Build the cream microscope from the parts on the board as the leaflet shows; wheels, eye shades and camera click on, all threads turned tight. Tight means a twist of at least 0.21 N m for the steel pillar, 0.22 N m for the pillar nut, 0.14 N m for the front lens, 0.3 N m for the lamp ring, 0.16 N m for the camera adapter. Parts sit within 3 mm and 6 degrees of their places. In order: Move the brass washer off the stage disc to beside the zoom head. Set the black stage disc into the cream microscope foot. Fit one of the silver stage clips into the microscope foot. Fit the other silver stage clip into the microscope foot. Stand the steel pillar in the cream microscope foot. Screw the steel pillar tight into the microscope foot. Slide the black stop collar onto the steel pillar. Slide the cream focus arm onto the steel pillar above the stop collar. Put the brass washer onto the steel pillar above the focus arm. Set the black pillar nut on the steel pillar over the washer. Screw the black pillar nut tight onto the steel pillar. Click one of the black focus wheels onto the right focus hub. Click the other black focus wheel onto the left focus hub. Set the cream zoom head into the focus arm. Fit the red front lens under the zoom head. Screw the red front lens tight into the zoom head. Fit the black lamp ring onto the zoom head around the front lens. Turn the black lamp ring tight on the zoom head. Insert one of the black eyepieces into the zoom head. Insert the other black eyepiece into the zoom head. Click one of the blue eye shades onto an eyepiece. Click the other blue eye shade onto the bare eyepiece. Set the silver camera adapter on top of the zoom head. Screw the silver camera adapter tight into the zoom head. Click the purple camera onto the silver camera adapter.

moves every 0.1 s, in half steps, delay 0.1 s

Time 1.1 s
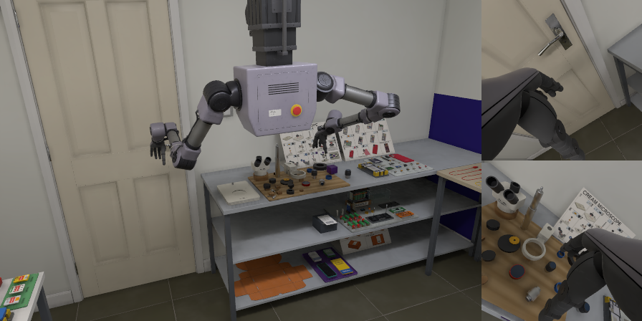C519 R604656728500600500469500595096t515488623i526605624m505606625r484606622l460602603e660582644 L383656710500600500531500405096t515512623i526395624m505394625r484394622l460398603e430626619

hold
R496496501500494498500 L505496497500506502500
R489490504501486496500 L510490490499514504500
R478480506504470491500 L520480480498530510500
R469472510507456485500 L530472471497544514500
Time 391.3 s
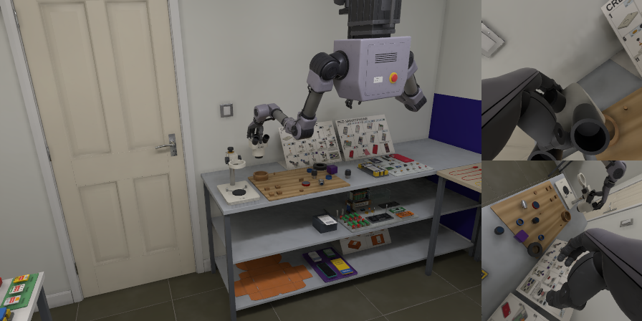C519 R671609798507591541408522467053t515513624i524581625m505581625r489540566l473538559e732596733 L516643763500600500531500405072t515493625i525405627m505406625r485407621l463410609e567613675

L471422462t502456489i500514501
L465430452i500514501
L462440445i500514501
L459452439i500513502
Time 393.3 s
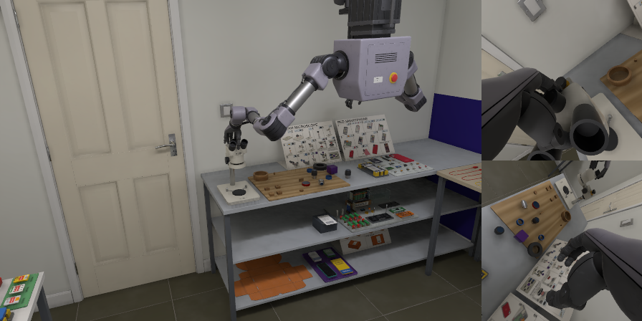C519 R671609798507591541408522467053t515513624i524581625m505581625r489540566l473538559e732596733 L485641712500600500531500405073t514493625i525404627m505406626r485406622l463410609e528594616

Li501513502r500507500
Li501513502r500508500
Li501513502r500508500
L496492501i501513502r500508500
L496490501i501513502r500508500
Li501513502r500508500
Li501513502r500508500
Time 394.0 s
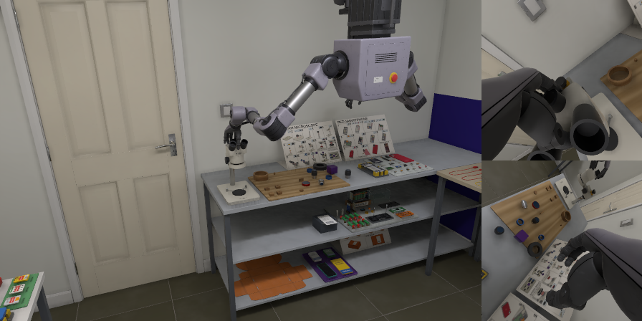C519 R671609798507591541408522467053t515513624i524581625m505581625r489540566l473538559e732596733 L485640712500600500531500405073t515493625i525404627m505406626r485407622l463410609e528594616

L498492502i501513502r500508500
Li501513502r500508500
L500494502498500502500i501513502r500508501
L502500500497502504500i501513502r500508501
L502502500497504505500i501513502r500508501
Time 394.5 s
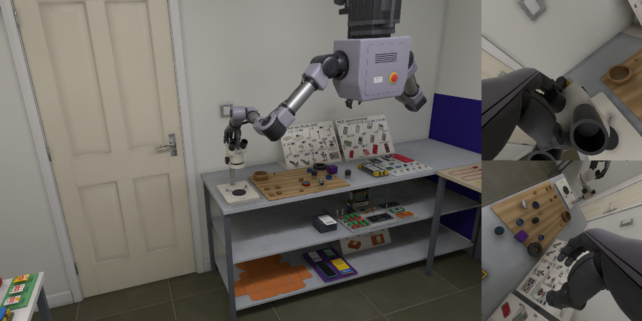C519 R671609798507591541408522467053t515513624i524581625m505581625r489540566l473538559e732596733 L485641712499600499531499405073t515493625i525404627m505406626r485406622l463410609e529595617

L500504500i501513502r499507500
L500504502i501513502r499507500
L500504500i501513502r499507500
L498502500i502512502r499507500
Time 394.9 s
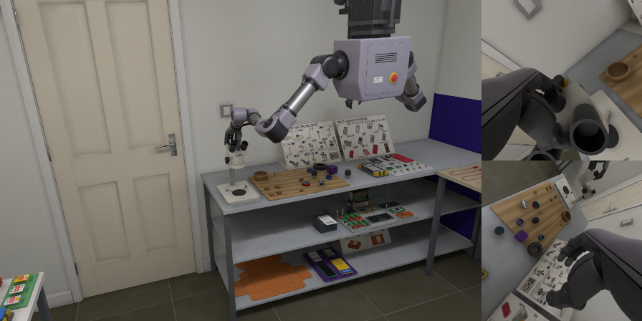C519 R671609798507591541408522467053t515513624i524581625m505581625r489540566l473538559e732596733 L485643712497600498529499404073t515493625i525404627m505406626r485406622l463410609e531597617

L498504502i502512502r499507500
L500504502i502512502r499507500
L500504502i502513502r499508500
L498502500i502513502r499508500
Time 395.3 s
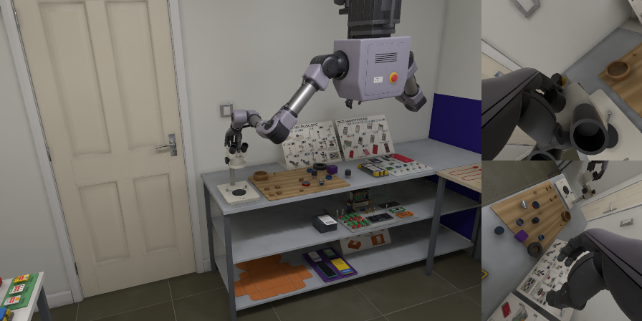C519 R671609798507591541408522467053t515513624i524581625m505581625r489540566l473538559e732596733 L485646712497600498529499404073t515493625i525403627m505406626r485406622l463410609e532599618

L498502502i502513502r499508501
L498504502i502512502r499508501
L500504502i502512502r499508501
L498502500i502512502r499507500
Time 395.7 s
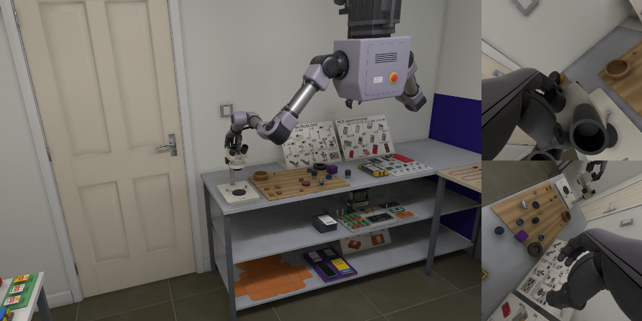C519 R671609798507591541408522467053t515513624i524581625m505581625r489540566l473538559e732596733 L485648712498600498529499404073t515493625i525404627m505406626r485406622l463410609e533600619

L498502500i502512502r499507500
L498504502i502512502r499507500
L498504502i502512502r499507500
L498504502i502512502r499507500
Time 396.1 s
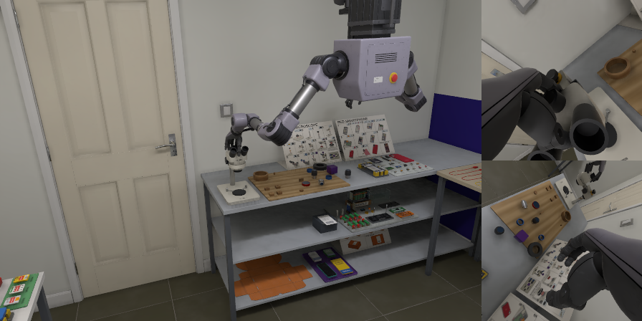C519 R671609798507591541408522467053t515513624i524581625m505581625r489540566l473538559e732596733 L485651712498600498529499404073t515493625i525403627m505406626r485406622l463410609e534601620

L500504502i502512502r499507500
L500502502i502512502r499508500
L498502502i502512502r499508501
L498500502i502512502r499508501
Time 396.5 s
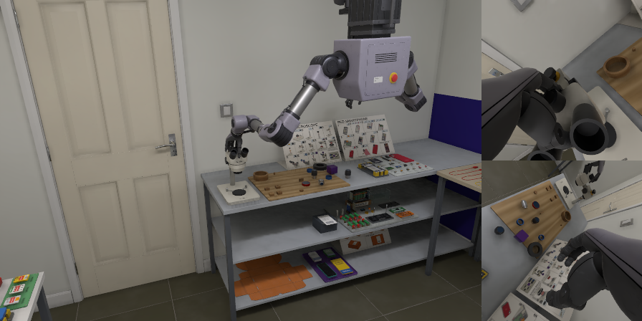C519 R671609798507591541408522467053t515513624i524581625m505581625r489540566l473538559e732596733 L485653712497600498529499404073t515493625i525403627m505406625r485406622l463410609e536602621

Li502512502m499518499r499508501
L498492500i502512502m499518499r499507500
Li502512502m499518499r499507500
Li502512502m499518498r499507500
L500494502i502512502m499518498r499507500
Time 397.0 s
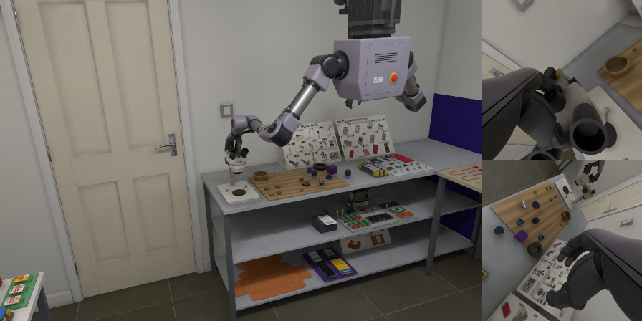C519 R671609798507591541408522467053t515513624i524581625m505581625r489540566l473538559e732596733 L485653712497600498529499404073t515493625i525403627m505406626r485406622l463410609e535602620

Li502512502m499518498r499507500
Li502512502m499518498r499507500
L498500500t501475497i501506501m499510499r499504500l500499500
Lt500498500i500501500m500501500r500501500l500499500
Lt500501500i500499500m500499500r500499500
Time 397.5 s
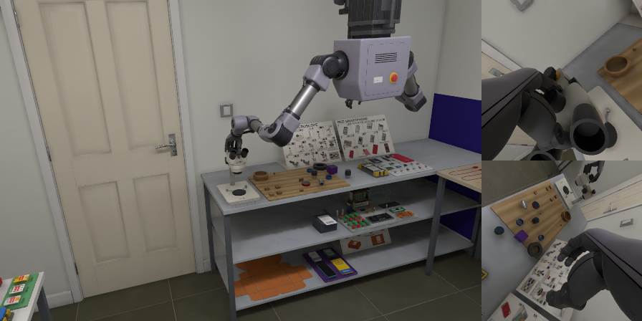C519 R671609798507591541408522467053t515513624i524581625m505581625r489540566l473538559e732596733 L485653712497600498529499404074t515494625i525403627m505406626r485406622l463409608e536602620

Li500499500
Li500499500m500499500r500498500l500499500
Lt500499500i500499500m500498500l500498499
Lt500503499m500495500r500495500l499495498
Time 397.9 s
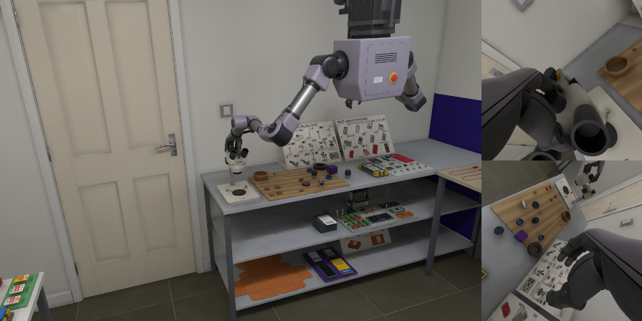C519 R671609798507591541408522467053t515513624i524581625m505581625r489540566l473538559e732596733 L485653712497600498529499404079t515496624i525401626m505404626r485404622l463409608e536602621

Lt500505499i500497499m500492500r499492500l499493497
Lt500510499i501495498m500491500r499492500l498492496
Lt500510500i501493498r499493500l499495498
Li501493497
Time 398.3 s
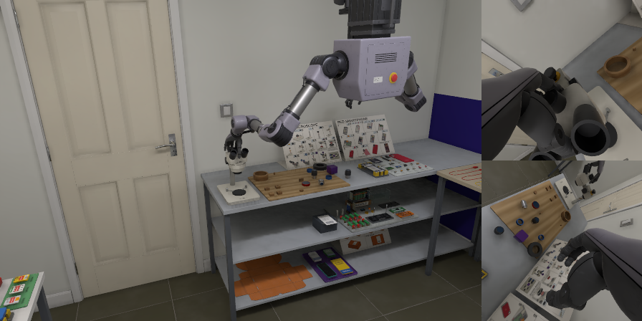C519 R671609798507591541408522467053t515513624i524581625m505581625r489540566l473538559e732596733 L485653712497600498529499404094t515505624i526398626m505395626r484395622l461401605e536602621

Lt500502501i501493498r500499500l500501501
Li501494498m500501500r500501500
Li500496499m500502500r500502500
Li500501500m500503499r500503500
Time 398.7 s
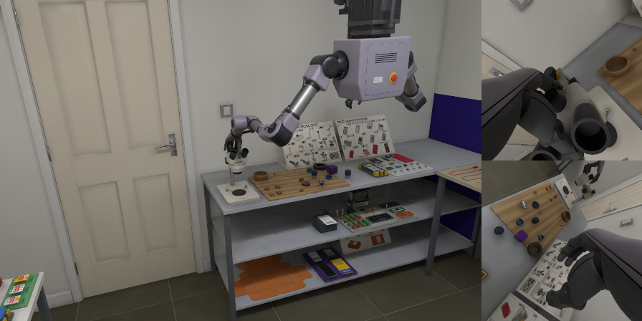C519 R671609798507591541408522467053t515513624i524581625m505581625r489540566l473538559e732596733 L485653712497600498529499404096t515508624i526391623m505395626r484395622l461402606e536602620

Li500503501m500503499
L500490502m500503500r500503500
L500476502m500502500r500503499
L500458500
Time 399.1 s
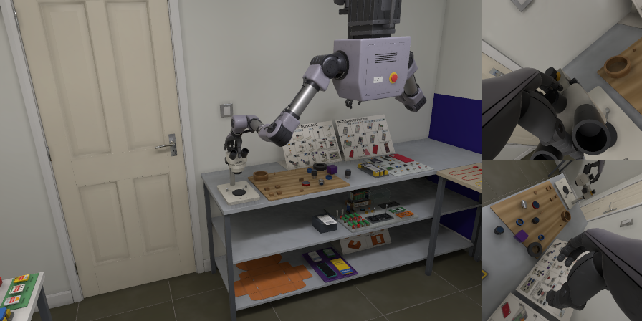C519 R671609798507591541408522467053t515513624i524581625m505581625r489540566l473538559e732596733 L485650712497600498529499404096t515507624i526394624m505399625r484399622l461403606e534601620

L502446500
L502432500
L502412500
L500408500
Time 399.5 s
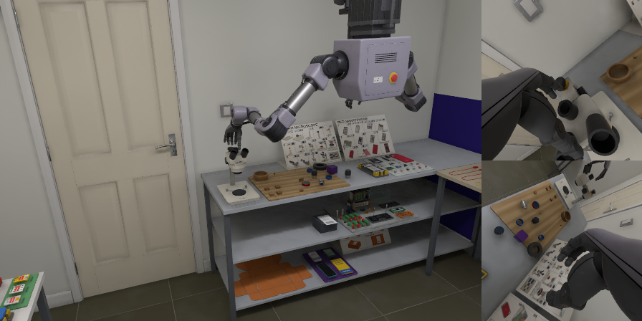C519 R671609798507591541408522467053t515513624i524581625m505581625r489540566l473538559e732596733 L485636712497600498530499404096t515507624i526394624m505399625r484400621l461403606e527592615

L500424502
L500454502
L500482500i500501501
Li500502501
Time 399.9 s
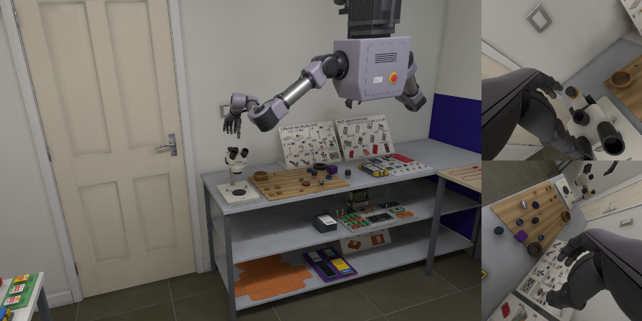C519 R671609798507591541408522467053t515513624i524581625m505581625r489540566l473538559e732596733 L485624712497600498530499404096t515507624i526394624m505399625r484400621l461403606e520582613

L502500500i500503501
Li500503501
B498501497
Li500502500 B493503487
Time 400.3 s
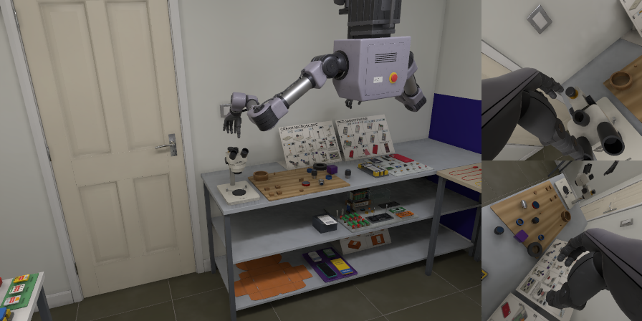C519 R671609798507591541408522467053t515513624i524581625m505581625r489540566l473538559e732596733 L486624713497600498529499404094t515507625i526397625m505399625r484400621l461403606e520582613

Li500503500 B486507471
B478511456
B472514444
B468516435
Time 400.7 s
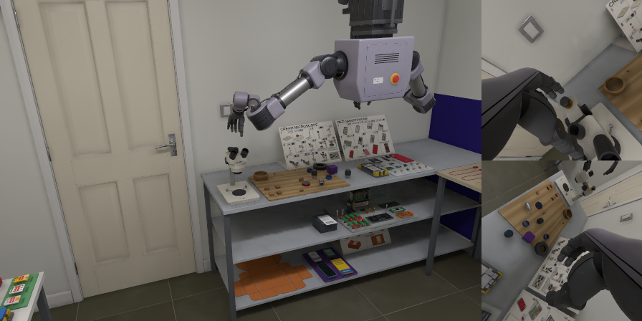C519 R688609784512591540405522479053t515513624i524581625m505581625r489540566l473538559e741596711 L493624721497600498517499402092t515507624i525400625m505399625r484400621l461403606e515582618

B467517431
B467517432
L498500500500500500500 B468516436
B473514445
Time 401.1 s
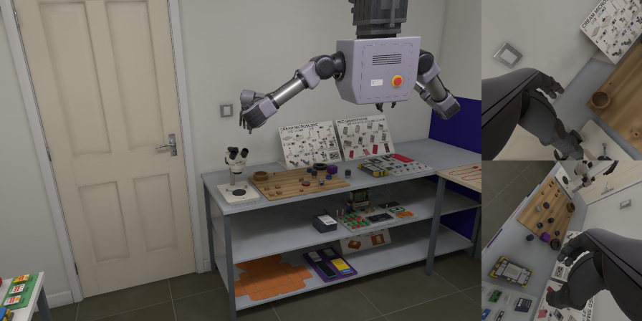C519 R712609755520591537402522499053t515513624i524581625m505581625r489540566l473538559e749596674 L508624734497600498497498400092t515507624i525400625m505399625r484400621l461403606e509582629

B478511455
L500498502 B486507471
B494503487
hold
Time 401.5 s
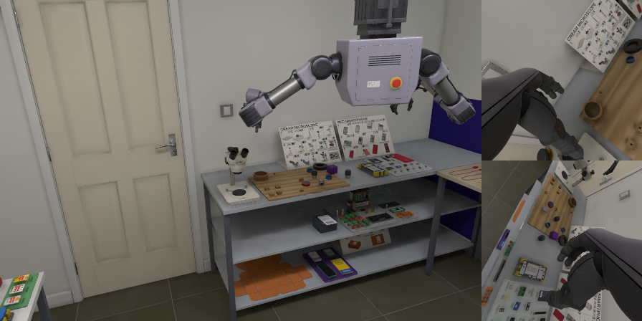C519 R721609740524591535403522508053t515513624i524581625m505581625r489540566l473538559e750596655 L516624739496600499487498401092t515507624i525400625m505399625r484400621l461403606e506582634

hold
hold
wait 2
Li500499500
Lt500501499i500497500m500499500r501514500l501504502
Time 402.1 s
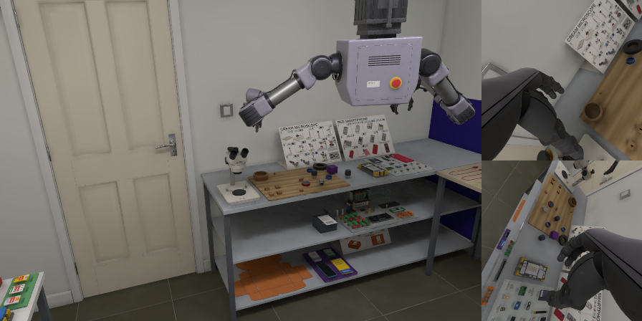C519 R721609741524591535403522508053t515513624i524581625m505581625r489540566l473538559e749596656 L516624739497600499487499401092t515507624i525400625m505399625r484400621l461403606e506582634

Lt500503499i500496499m500497500r504543489l506529504
Lt500505499i500496499m500495500r504556464l511554487
Lm500495500r503544449l511554459
Lr501518457l506531453
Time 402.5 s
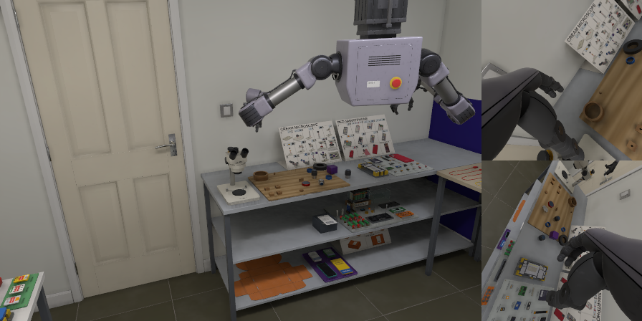C519 R721609741524591535403522508053t515513624i524581625m505581625r489540566l473538559e749596656 L516624739497600499487499401096t515512623i526395624m505395625r489457588l472456594e506582634

Lr500503478l501506467
Ll500500489
Lr500500498l500499496
L504504501t500493501i499506501m500503500
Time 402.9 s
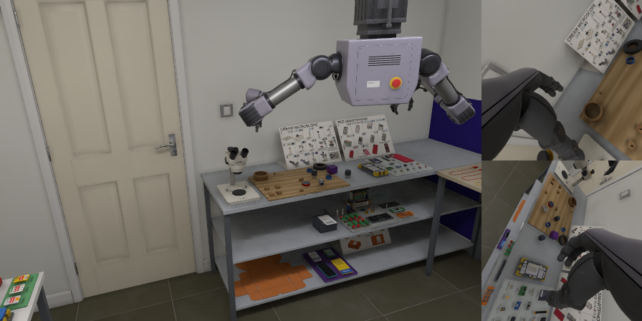C519 R721609741524591535403522508053t515513624i524581625m505581625r489540566l473538559e749596656 L516624739497600499487499401096t515512623i526395624m505394625r489460567l473464561e506582634

L516516499500504500500t500490501i499509501m500506500
L533536497500510500500t500487501i499512501m500509500
L556560497500518498500t500488500i499511500m500510500
L572578496500524498500t500494500i500505500m500511500
